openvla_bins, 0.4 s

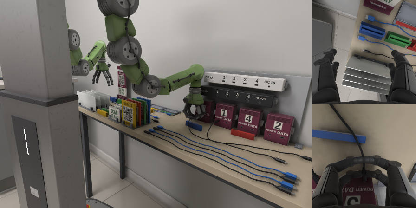R 205 83 1042, 0 96 29, -72 -20 67, 0, tips 18 -5 129, 18 4 129, -18 10 128, -18 -11 129. L -394 -155 1401, -2 96 28, 89 15 -43, 126, tips 18 74 147, 18 -74 147, -18 -74 147, -18 74 147. Base. Camera 367, 2 -97 -26

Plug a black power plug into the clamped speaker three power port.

132 128 132 129 128 126 0 128 128 128 128 128 128 128 128 128 128 128 128 128 128 128 128 128 128 255 128 128 128 128 128 128 128 128 128 128 128 128 128 128 128
